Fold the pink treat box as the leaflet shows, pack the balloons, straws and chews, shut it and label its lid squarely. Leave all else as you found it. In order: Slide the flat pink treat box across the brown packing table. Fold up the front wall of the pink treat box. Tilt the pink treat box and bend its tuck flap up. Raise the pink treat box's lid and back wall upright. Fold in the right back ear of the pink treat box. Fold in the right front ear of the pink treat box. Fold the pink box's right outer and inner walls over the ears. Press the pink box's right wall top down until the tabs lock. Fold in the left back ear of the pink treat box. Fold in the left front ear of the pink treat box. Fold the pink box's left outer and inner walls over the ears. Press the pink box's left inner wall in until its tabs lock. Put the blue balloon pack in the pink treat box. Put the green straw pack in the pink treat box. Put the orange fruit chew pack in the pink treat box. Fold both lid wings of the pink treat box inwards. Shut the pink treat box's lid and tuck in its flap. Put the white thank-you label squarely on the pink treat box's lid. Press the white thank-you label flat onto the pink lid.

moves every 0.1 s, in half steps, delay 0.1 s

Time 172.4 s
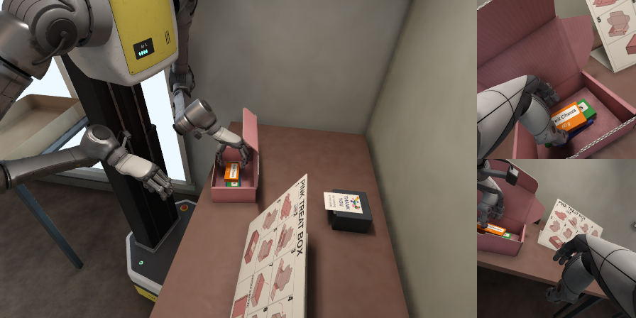C540 R434658401529596497586473456060t512513634i525589636m507589635r489589632e346593348 L489667445501599488400502507059t512487634i525411635m507412635r489411632e433627535

L467472501t501495500i500505500m500504500r500505500
L475484502t500497500i499502500m500501500
L477488502t500493500i499504500m500502500
L479490503t500499500i500501500m500501500
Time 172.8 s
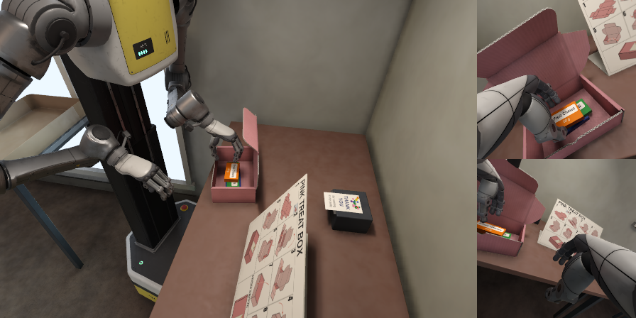C540 R434658401529596497586473456060t512513634i525589636m507589635r489589632e346593348 L483663445501599488400502507049t513481634i525416635m507415635r489416632e429627535

L487492502t500497500i500503500m500502500
Lt500502500i500500501m499500500
Lt500502500i500499500m500500501
Li500499500m500499500
hold
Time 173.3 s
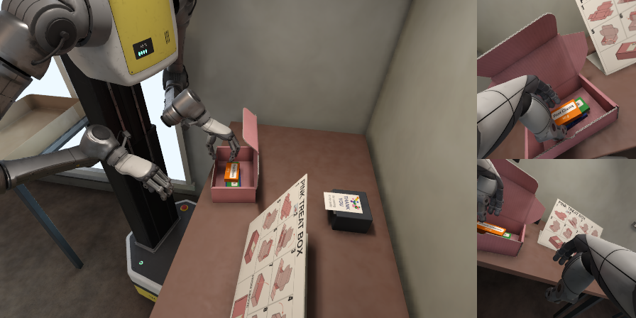C540 R434658401529596497586473456060t512513634i525589636m507589635r489589632e346593348 L482662445501599488400502507049t513482634i525416635m506416636r489416632e428626535

B494497506
B484491516
B473483528
B463477538
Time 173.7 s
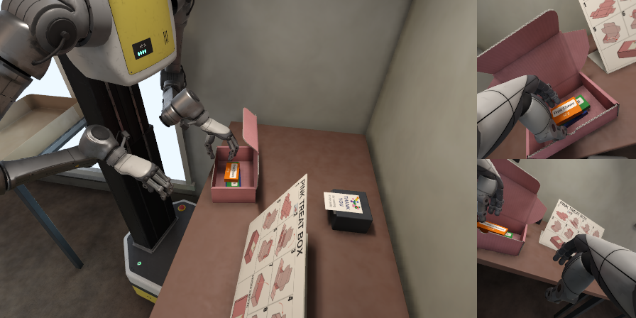C540 R432658401528596498587473459060t512513634i525589636m507589635r489589632e344593345 L477662447501599488400501503049t513482634i525416635m506416635r489416632e418626535

B455471547
B449467554
B445464559
B444464560
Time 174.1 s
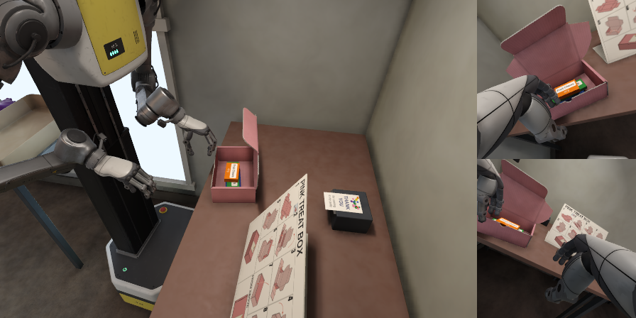C540 R416658401529596502592473473060t512513634i525589636m507589635r489589632e339593333 L454662453503599488401502488049t513482634i525416635m506416635r489416632e384626531

B444464559
B448466556
B454470549
B461476541
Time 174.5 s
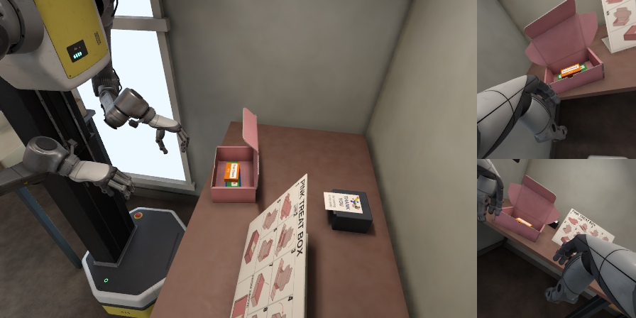C540 R400658398528596507595473488060t512513634i525589636m507589635r489589632e336593319 L429662456505599489404502472049t513482634i525416635m506416635r489416632e348626522

B470482531
B481489520
hold
hold
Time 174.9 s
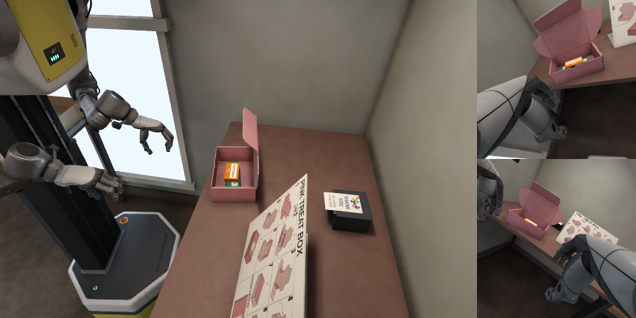C540 R394658397528596509596473494060t512513634i525589636m507589635r489589632e335594314 L419662456506599489406502466049t513482634i525416635m506416635r489416632e334626517

hold
hold
hold
hold
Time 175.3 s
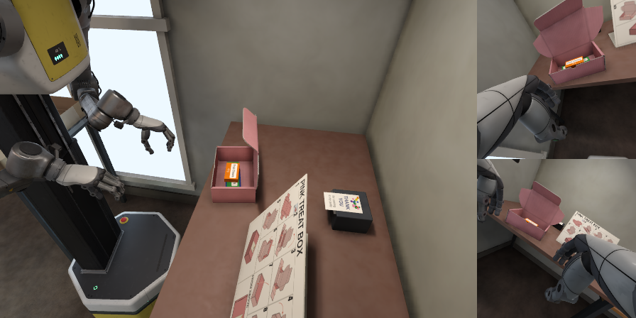C540 R395658397527596508596473494060t512513634i525589636m507589635r489589632e335593313 L421662457506599489406502466049t513482634i525416635m506416635r489416632e335626517

R499504502 L499504502
R500518503e500520500 L500520503e500518500
R502536504e500538500 L502538504e500536500
R500548503e500548500 L500548503e500546500
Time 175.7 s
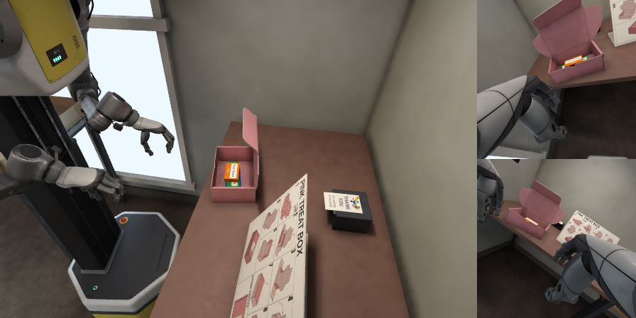C540 R395662397528596508596473494060t512513634i525589636m507589635r489589632e335597314 L420666457506599489406502466049t513482634i525416635m506416635r489416632e335630517

R502548501e500546500 L499546502e500544500
R499540502e500542500 L499540502e500544500
R499526502e498534499 L500528503e501538498
hold
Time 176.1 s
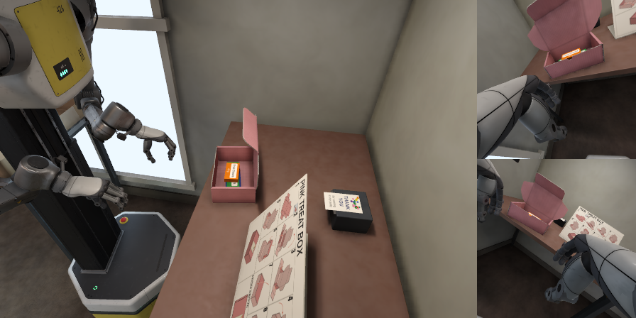C540 R395670397528596508596473494060t512513634i525589636m507589635r489589632e335606314 L420674457506599489406502466049t513482634i525416635m506416635r489416632e335639517

hold
L500498500
hold
hold
R547494503504500501500t501505500i500497500m500497500r500497500 L532474512495504496500t500497500i500503500m500503500r500504500
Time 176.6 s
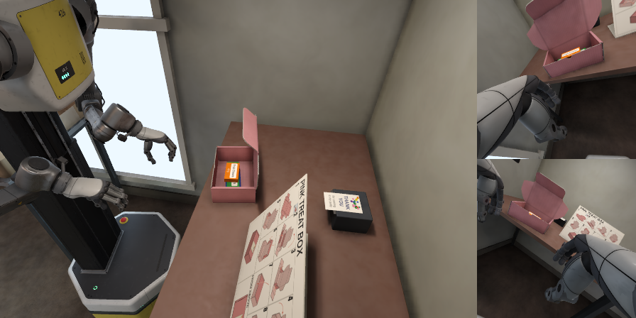C540 R395671397528596508596473494060t512513634i525589636m507589635r489589632e335606314 L420674457506599489406502466049t513482634i525416635m506416635r489416632e335639517

R594488504512500502500t501508500i500494500m500494500r500493500e562510489 L563450522491508492500t501495500i500505500m500505500r500505500
R619478499513498503500t502511500i500491500m500491500r500491500e581506482 L582440527489508491500i500505500r500506500
R619472493513498503500t501505500m500490500r500495500e579496478 L583442526489508491500t501496500i500505500m500505500r500505500
R613466488513498503500t501503500i500494500m500495500r500494499e578486477 L582444527489508491500t501497500m500504500
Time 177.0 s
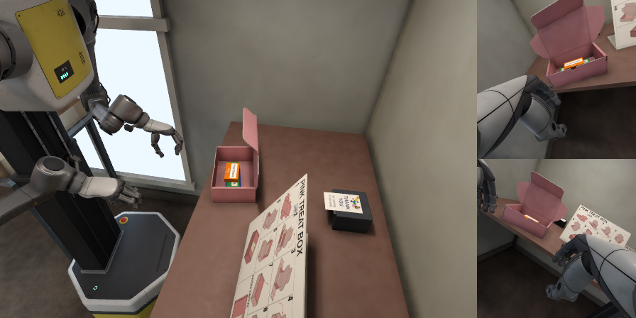C540 R413668397526595515597475493043t514522634i525581636m507581635r489582632e349607311 L433665460510598483405504470040t514478634i525422635m506421635r489422632e345641521

R608462484514498502500t500503500i500495500m500496500r500495499e577476474 L580444529488508492500t500499500i500501500m501500500
R605458481513500500500e577470474 L582448530488508495500t500494499i500503499m500501499
R606456480513500500500i500497499e576466475 L583450531488508495500t500499500i500501500m500501500
R608456481513500503500t500507499i499495499m500497500e575462477 L587452534488508495500t500498500i500501500
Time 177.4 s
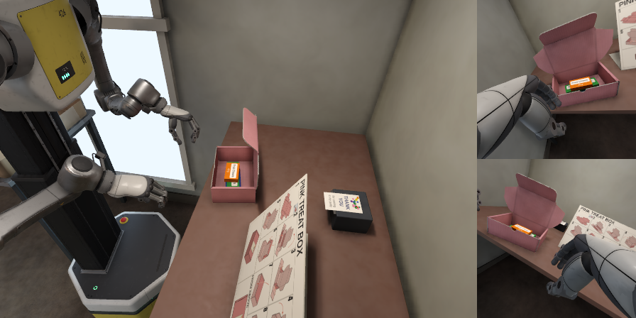C540 R436660394524594525597478491035t514525634i525576636m507576635r489576631e365601305 L450654465512596474403506476033t515473633i525425635m507423635r489424632e361642527

R606456480513498503500t500501500i500501500m500500501e572458480 L587454534488508495500t500494499i500504500m500502500
R605456481512498502500m500501500e570458483 L587452534488508495500t500500501i500499500m500499500
R605456484513500500500e570462489 L584454534488508495500t500502500m500500501
R607456491514500502500 L584454534487508494500t499504501
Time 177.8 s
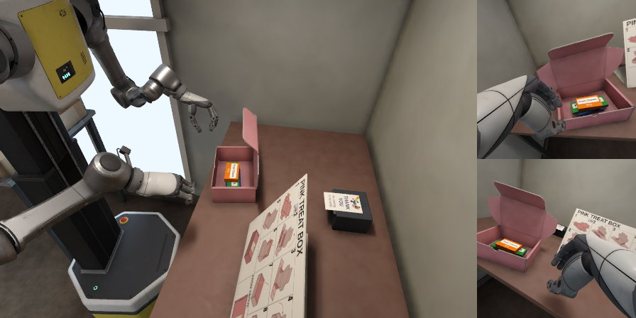C540 R458652391520592534598482491033t515526634i525575635m507576635r489576631e380593302 L469645472513593466402507481030t515471634i525426635m507424635r489424632e377639534

R609460498513500503500 L587456534485508496500m500501500e573474538
R610462506513498503500 L588458535487508497500e573468538
R609466516513498500500 L590464537488508495500e567468536
R607468525513500500500 L591474538487508494500
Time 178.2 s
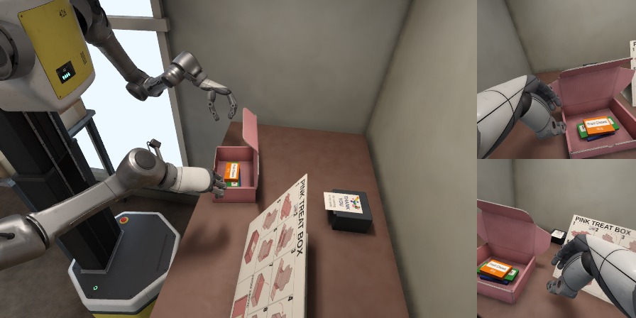C540 R481644391517588543598485490034t515526634i525576636m507576635r489576631e396588304 L487636478512589457401507487033t514474634i525424635m507425635r489424632e392633542

R602472534512500502500 L588486538487508494500
R597474537512500502500 L583504539488508495500
R585478535510500501500e573496538 L571522534490506494500
R557486522507500501500 L547522524494504495500
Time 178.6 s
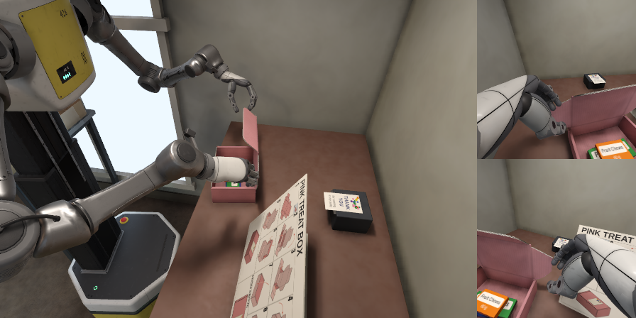C540 R503639399516584551599488489034t515526634i525576636m507576635r489576631e412587311 L506634486512585448401509493033t514474634i525424635m507425635r489424632e401628547

R528492513 L522514514495502496500
R507496504 L505504504
hold
L497500500
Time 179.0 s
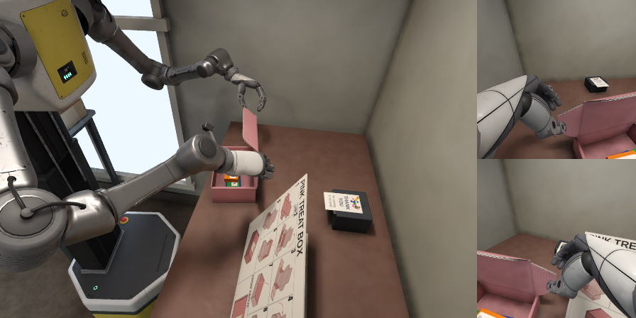C540 R509637401515583553599489489034t515526634i525576636m507576635r489576631e415586313 L511637488513583445401511494033t514474634i525424635m507425635r489424632e401627548

hold
hold
hold
R496498502 L496498499
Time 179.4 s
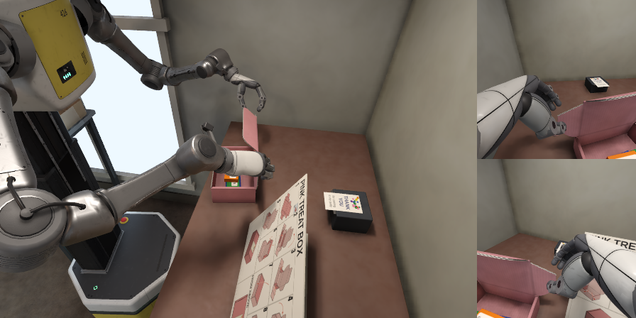C540 R509637401515583553599489489034t515526634i525576636m507576635r489576631e415587313 L511637488513583446401511494033t514474634i525424635m507425635r489424632e401627547

R493496502
hold
L497498500
hold
